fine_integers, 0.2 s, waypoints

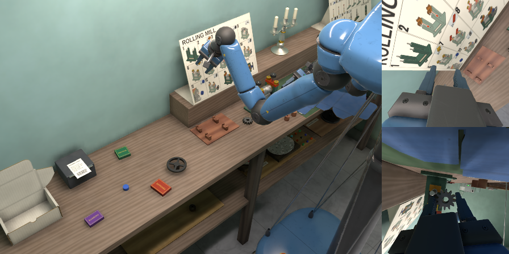R 494 -204 69, 9 94 -32, -94 -2 -33, 47. L 638 236 319, 53 -1 -84, -81 -30 -51, 44. Base. Camera -404 1172 1224, 57 -48 -67, -63 -77 1
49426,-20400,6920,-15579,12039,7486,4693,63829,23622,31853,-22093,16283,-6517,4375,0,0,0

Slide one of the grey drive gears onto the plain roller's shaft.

52360,-20499,6457,-15103,12326,8075,3712,63837,23616,31846,-22218,16356,-6396,4375,2,28,-1
